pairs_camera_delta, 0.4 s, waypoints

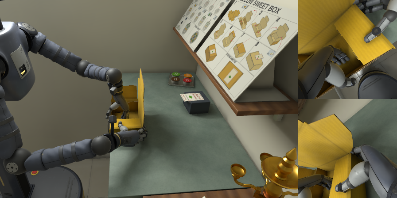R -75 123 1024, -3 -30 95, 97 23 10, 96, tips 16 -8 123, 21 103 125, 4 106 125, -13 107 121, -28 104 102. L -170 102 1116, -51 80 32, -85 -44 -27, 54, tips 15 -12 125, 21 -80 125, 4 -80 125, -13 -81 122, -28 -83 110. Base. Camera 717, 4 -85 -53

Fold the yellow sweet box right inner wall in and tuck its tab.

R: position x=-1 y=+4 z=+5 rotation rx=-0.2 ry=-0.6 rz=-0.2 grip=-13 thumb thumb_x=-9 thumb_y=+1 thumb_z=-1 index index_x=-1 index_y=-12 index_z=+3 middle middle_x=+0 middle_y=+0 middle_z=+0 ring ring_x=+0 ring_y=+0 ring_z=+0 little little_x=+0 little_y=+0 little_z=+0 | L: position x=+1 y=+3 z=+1 rotation rx=+1.4 ry=+0.1 rz=-3.1 grip=-11 thumb thumb_x=+0 thumb_y=-10 thumb_z=-1 index index_x=+0 index_y=+6 index_z=+0 middle middle_x=+0 middle_y=+2 middle_z=+0 ring ring_x=+0 ring_y=+5 ring_z=+0 little little_x=+0 little_y=+5 little_z=+0 | base forward=+0 left=+0 turn_left=+0.1
